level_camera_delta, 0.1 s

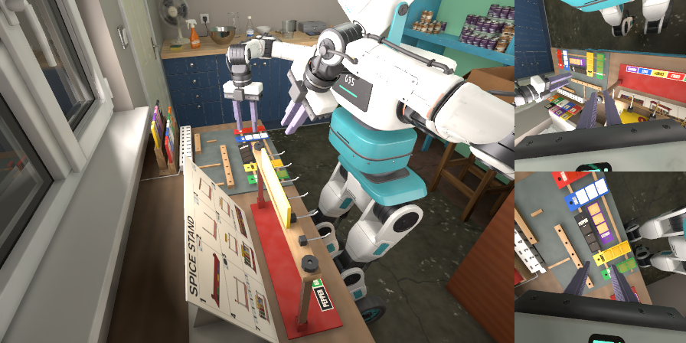R -52 479 914, 5 100 0, 93 -4 -36, 49. L 71 333 639, -27 85 46, 36 53 -77, 17. Base. Camera 664, -2 60 80, 100 3 0

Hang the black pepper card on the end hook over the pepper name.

R491539546501476491500 L500503524506499499500
